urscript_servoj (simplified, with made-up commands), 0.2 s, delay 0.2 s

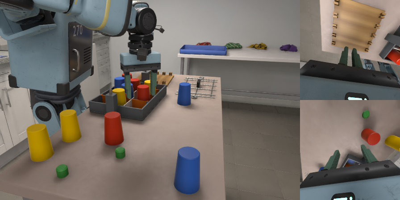R joints 114 64 -118 115 -89 75 -66, 388 -332 155, -1 0 -100, -91 -42 1, 66. L joints 117 72 -120 127 -93 77 -136, 331 334 156, 0 -1 -100, -18 -98 0, 13. Torso joints 516. Base. Camera 483 -964 386, -10 92 -37, 99 10 -1
right: servoj([1.9929, 1.1098, -2.0641, 2.0087, -1.5490, 1.3096, -1.1449])
right: rq_move(101)
left: servoj([2.0336, 1.2525, -2.0949, 2.2193, -1.6149, 1.3369, -2.3732])
left: rq_move(225)
set_torso([0.516])
set_base([0.000, 0.000, 0.0000])

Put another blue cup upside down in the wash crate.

right: servoj([1.9289, 1.1215, -2.0411, 1.6914, -1.5068, 1.2988, -1.4705])
left: servoj([2.0325, 1.2517, -2.0957, 2.2181, -1.6149, 1.3364, -2.3736])
